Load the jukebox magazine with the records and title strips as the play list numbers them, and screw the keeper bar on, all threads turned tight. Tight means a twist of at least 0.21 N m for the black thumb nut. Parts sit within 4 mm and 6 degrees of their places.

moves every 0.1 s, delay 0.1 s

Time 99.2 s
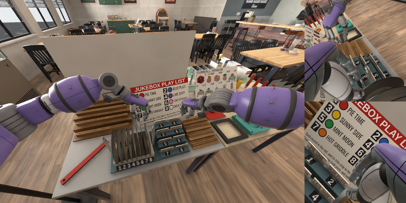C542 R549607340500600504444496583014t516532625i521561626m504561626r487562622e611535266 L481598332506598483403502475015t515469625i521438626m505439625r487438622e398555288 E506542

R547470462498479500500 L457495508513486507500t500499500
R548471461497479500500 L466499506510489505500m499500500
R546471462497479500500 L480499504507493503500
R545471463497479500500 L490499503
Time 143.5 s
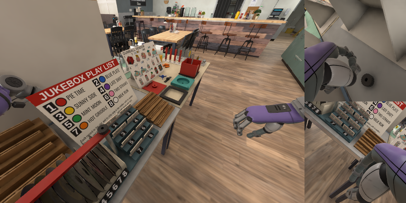C542 R580582301500600500410499544014t516532625i521561626m504561626r487562622e623535222 L380605350489599503428494431000t532422595i529390621m505460564r490463559e380549263 E506542

L511497509508510498500
L508498507506507499500
L504499504
hold
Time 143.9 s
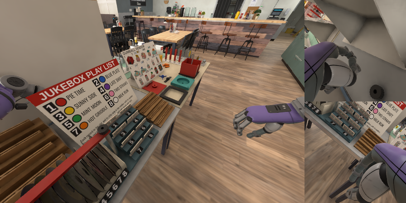C542 R580582301500600500410499544014t516532625i521561626m504561626r487562622e623535222 L384604354492598516419503441000t532422595i529390621m505460564r490463559e381551264 E506542

hold
L500500500500500499500
Lt500507508i499500501m500501504r500500501
Lt497528524i496501502m500500523r500503514
Lt491556531i494503503m499474553r499491545
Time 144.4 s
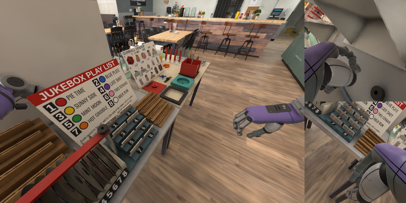C542 R580582301500600500410499544014t516532625i521561626m504561626r487562622e623535222 L384604354493598516419504441000t532426600i528390622m505461567r490463560e381551264 E506542

Lt487576519i494504502m499441553r498453560
Lt486558506m499443533r498436545
Lt491536496m500466507r499449516
Lm500483499r500477500
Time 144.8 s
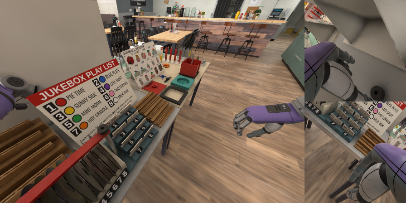C542 R580582301500600500410499544014t516532625i521561626m504561626r487562622e623535222 L384604354493598516419504441088t518503626i521394624m504406626r488413624e381552264 E506542

Lt498506498m500490499r500486497
hold
hold
hold
